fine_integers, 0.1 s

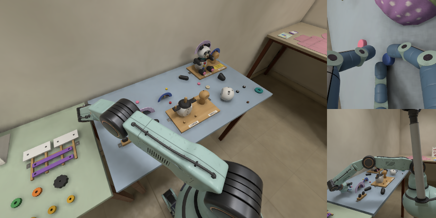R 588 98 18, 9 -86 -51, -6 51 -86, 20, tips 0 -18 145, 17 8 146, -15 7 146. Base. Head -31 52. Camera 37 171 675, 53 -32 -79, -51 -86 0
58843,9782,1802,-1434,26815,-15304,1976,0,-1827,14539,1677,766,14561,-1524,739,14562,0,0,0,-5402,9078

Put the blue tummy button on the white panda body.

58791,9695,2104,-1434,26806,-15327,1895,0,-1816,14539,1502,850,14542,-1357,827,14555,1,-22,0,-5391,9078
